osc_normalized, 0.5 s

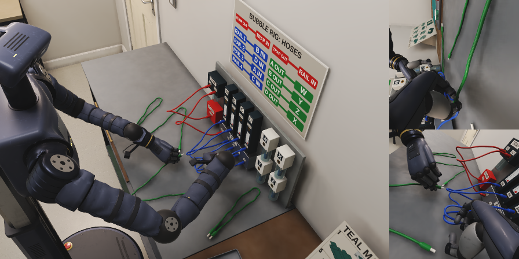R 566 -121 72, -15 4 -99, 31 95 -1, 11, tips 17 28 106, 17 66 108, 6 44 74, -10 40 66, -22 39 59. L 503 28 39, 73 10 -68, -14 99 -1, 0, tips 16 -36 124, 16 -56 125, 7 -45 63, -10 -43 56, -22 -42 51. Base. Camera 170 -858 1157, 30 64 -71, 90 -43 0

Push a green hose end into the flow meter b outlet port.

[-0.062, -0.199, -0.155, 0.000, 0.000, 0.000, 0.75, 0.000, 0.000, 0.000, 0.000, 0.000, 0.000, 0.000, 0.000, 0.000, 0.000, 0.000, 0.000, 0.000, 0.000, 0.000, 0.000, 0.000, 0.000, 0.000, 0.000, 0.000, 1.00, 0.000, 0.000, 0.000, 0.000, 0.000, 0.000, 0.000, 0.000, 0.000, 0.000, 0.000, 0.000, 0.000, 0.000, 0.000, 0.000, 0.000, 0.000]
